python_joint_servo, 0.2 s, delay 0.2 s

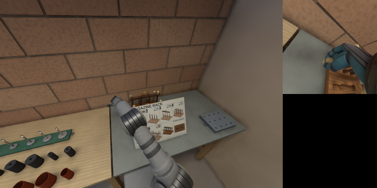R joints -31 48 -18 72 -20 35 59, 636 136 98, 0 0 -100, 92 -40 0, 13, tips 13 26 104, 20 51 105, 5 53 105. Torso joints 573. Base. Camera 23 136 719, 76 -22 -61, -28 -96 0
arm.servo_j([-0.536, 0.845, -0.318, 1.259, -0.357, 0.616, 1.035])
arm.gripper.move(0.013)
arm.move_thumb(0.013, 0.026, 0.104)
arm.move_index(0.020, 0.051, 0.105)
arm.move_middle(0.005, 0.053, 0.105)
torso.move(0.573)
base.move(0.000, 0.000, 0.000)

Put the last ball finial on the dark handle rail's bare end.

arm.servo_j([-0.306, 0.597, -0.110, 1.252, -0.255, 0.702, 0.525])
arm.gripper.move(0.000)
arm.move_thumb(0.014, 0.035, 0.101)
arm.move_index(0.019, 0.047, 0.104)
arm.move_middle(0.005, 0.049, 0.103)
